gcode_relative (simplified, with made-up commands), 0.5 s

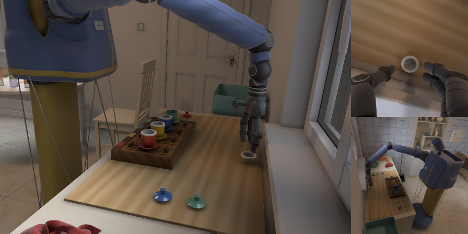R 881 -364 94, 0 0 -100, -18 98 0, 68, tips 0 -46 177, 15 44 178, -15 45 178. Base. Camera 761 -1348 475, -16 94 -30, 98 18 4

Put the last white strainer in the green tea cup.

G91 G1 X2.0 Y0.2 Z-30.6 A0.1 B0.0 C0.5 S68.1
